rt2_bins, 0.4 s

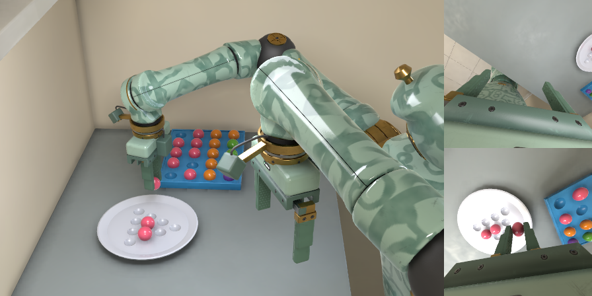R 482 -518 83, 0 -1 -100, -66 -75 1, 24. L 406 -66 282, 0 0 -100, 0 -100 0, 110. Base. Camera 704 503 813, -29 -79 -53, -93 36 -1

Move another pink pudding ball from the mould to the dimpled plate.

0 172 170 121 129 129 173 202 128 128 128 128 128 128 0 128 128 128
